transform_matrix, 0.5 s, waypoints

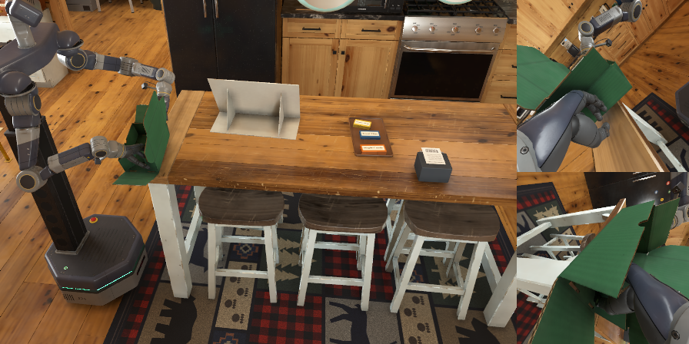R 485 -124 24, 68 -5 -73, 7 100 0, 22, tips 19 40 124, 20 55 121, 3 99 125, -12 99 122, -27 99 105. L 472 118 68, 7 -18 -98, 10 98 -17, 18, tips 16 -41 120, 23 -82 127, 6 -67 123, -10 -40 64, -21 -39 58. Base. Camera 1146 -1553 1170, -10 78 -62, 99 11 -2
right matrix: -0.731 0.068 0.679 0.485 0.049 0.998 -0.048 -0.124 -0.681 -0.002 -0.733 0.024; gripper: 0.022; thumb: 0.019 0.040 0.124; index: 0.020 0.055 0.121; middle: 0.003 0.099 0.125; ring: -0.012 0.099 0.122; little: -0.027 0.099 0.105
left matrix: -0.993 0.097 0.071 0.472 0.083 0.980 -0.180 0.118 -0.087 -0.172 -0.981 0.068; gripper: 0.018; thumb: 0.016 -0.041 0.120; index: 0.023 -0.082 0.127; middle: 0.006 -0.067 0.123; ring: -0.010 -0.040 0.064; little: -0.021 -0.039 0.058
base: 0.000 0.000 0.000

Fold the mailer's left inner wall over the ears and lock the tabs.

right matrix: -0.749 0.054 0.661 0.483 0.025 0.998 -0.053 -0.120 -0.663 -0.023 -0.749 0.017; gripper: 0.003; thumb: 0.019 0.063 0.114; index: 0.020 0.041 0.113; middle: 0.008 0.097 0.127
left matrix: -0.872 0.094 0.481 0.474 0.185 0.972 0.145 0.110 -0.454 0.215 -0.865 0.046; gripper: 0.037; thumb: 0.015 -0.023 0.125; index: 0.024 -0.071 0.125; middle: 0.006 -0.081 0.127; ring: -0.010 -0.040 0.065; little: -0.021 -0.039 0.059
